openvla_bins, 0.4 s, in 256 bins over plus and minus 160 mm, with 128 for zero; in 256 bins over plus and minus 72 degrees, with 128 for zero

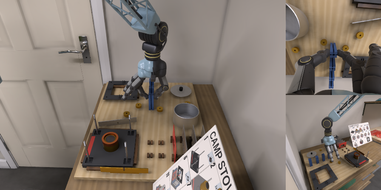R 36 -1 930, -1 81 58, -100 -3 3, 15, tips 0 -20 175, 30 113 167, 0 18 177, -30 113 167. Base. Camera 634, -2 -81 -58

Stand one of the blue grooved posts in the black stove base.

128 119 122 128 128 128 1 128 128 128 128 123 131 128 128 128 128 123 131 128 128 128
